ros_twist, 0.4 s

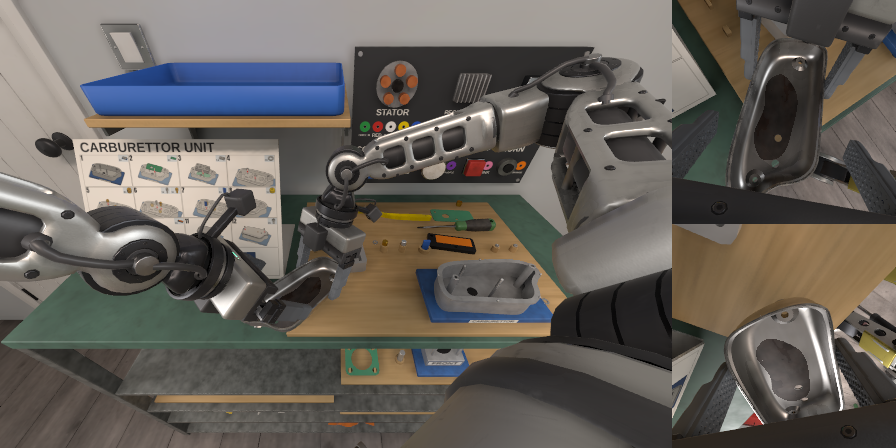R 367 -171 85, -7 34 -94, -98 -19 0, 83. L 349 -93 136, 12 -56 -82, -98 -21 0, 110. Base. Head -33 40. Camera 111 -46 450, 64 -42 -64, -54 -84 0

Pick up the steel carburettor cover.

right_twist: {linear: {x: 0.000, y: 0.000, z: 0.000}, angular: {x: 0.00, y: 0.00, z: 0.00}}
right_gripper: {position: 0.073}
left_twist: {linear: {x: 0.014, y: -0.059, z: -0.087}, angular: {x: -0.01, y: -0.02, z: 0.00}}
left_gripper: {position: 0.110}
cmd_vel: {linear: {x: 0.000, y: 0.000}, angular: {z: 0.000}}
head: {pan: 0.00, tilt: 0.00}
